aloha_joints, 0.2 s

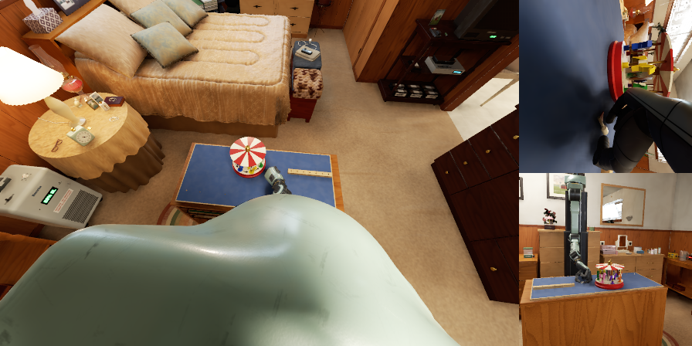R joints -6 -4 79 39 -28 -106, 579 98 778, 66 -24 -71, 35 94 0, 16, tips 22 32 129, 23 81 131, 8 53 90, -13 49 79. Torso joints 762. Base. Head 21 62. Camera 68 23 1726, 45 17 -88, 37 -93 0
[-0.099, -0.066, 1.388, 0.681, -0.496, -1.855, 0.14, 0.022, 0.032, 0.129, 0.023, 0.081, 0.131, 0.008, 0.053, 0.090, -0.013, 0.049, 0.079, 0.762, 0.000, 0.000, 0.000, 0.374, 1.081]

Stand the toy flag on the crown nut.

[-0.096, -0.061, 1.368, 0.712, -0.491, -1.893, 0.14, 0.022, 0.032, 0.129, 0.023, 0.081, 0.131, 0.008, 0.053, 0.090, -0.013, 0.049, 0.079, 0.762, 0.000, 0.000, 0.001, 0.372, 1.081]
